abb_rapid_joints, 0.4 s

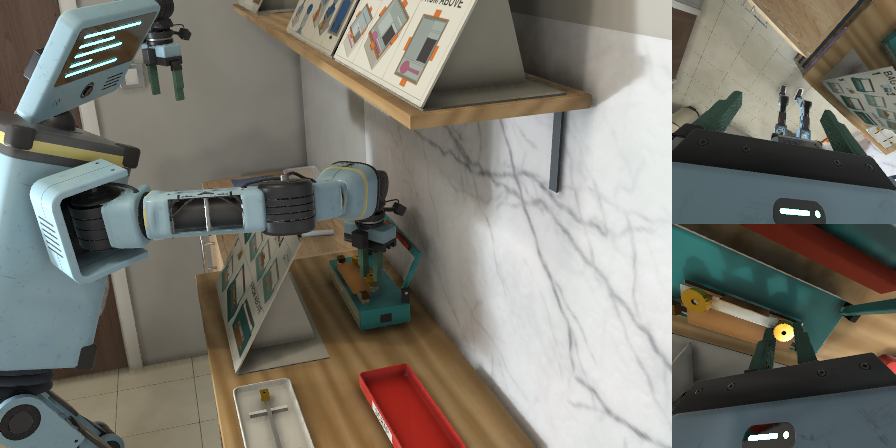R joints 118 50 -107 75 -83 78 -163, 578 -393 96, -1 1 -100, 12 -99 -1, 26. L joints 148 34 -85 86 -60 115 -120, 451 192 456, 0 0 -100, 0 -100 0, 110. Torso joints 437. Base. Camera -401 -1426 799, 60 70 -38, 74 -67 -5
T_ROB_R: MoveAbsJ [117.9,49.7,-106.6,74.5,-83.1,78.5,-163.4], vmax, fine, tool0;
T_ROB_R: g_MoveTo 25.8;
T_ROB_L: MoveAbsJ [148.1,34.4,-85.1,86.4,-60.5,114.8,-120.0], vmax, fine, tool0;
T_ROB_L: g_MoveTo 110.0;
Set_torso [437.2];
Set_base [0.0,0.0,0.0];

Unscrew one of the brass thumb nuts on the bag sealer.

T_ROB_R: MoveAbsJ [117.8,49.7,-106.7,74.5,-83.1,78.3,-163.4], vmax, fine, tool0;
T_ROB_R: g_MoveTo 40.8;
Set_base [-0.1,0.0,0.0];
